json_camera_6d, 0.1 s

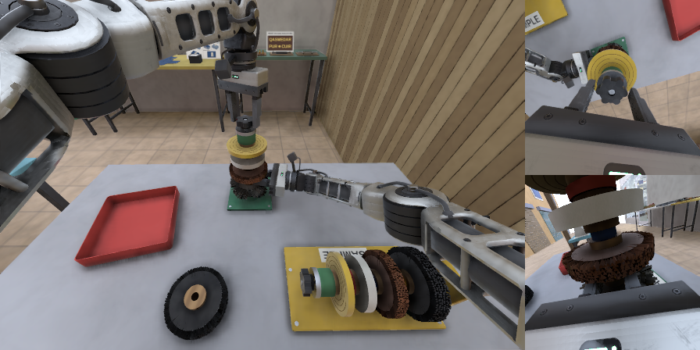R -43 3 611, -98 -12 13, 18 -65 74, 30. L -46 -146 479, 0 75 67, -85 -35 39, 60. Base. Head 0 42. Camera 513, 0 -75 -67
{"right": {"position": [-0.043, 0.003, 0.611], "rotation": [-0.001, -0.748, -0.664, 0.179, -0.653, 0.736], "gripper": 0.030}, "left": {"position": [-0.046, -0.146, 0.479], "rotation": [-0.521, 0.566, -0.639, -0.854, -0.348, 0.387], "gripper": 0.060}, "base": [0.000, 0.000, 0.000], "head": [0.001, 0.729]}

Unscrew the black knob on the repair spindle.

{"right": {"position": [-0.043, 0.003, 0.611], "rotation": [-0.001, -0.748, -0.664, 0.179, -0.653, 0.736], "gripper": 0.000}, "left": {"position": [-0.046, -0.145, 0.479], "rotation": [-0.874, 0.321, -0.365, -0.487, -0.584, 0.650], "gripper": 0.060}, "base": [0.000, 0.000, 0.000], "head": [0.000, 0.729]}
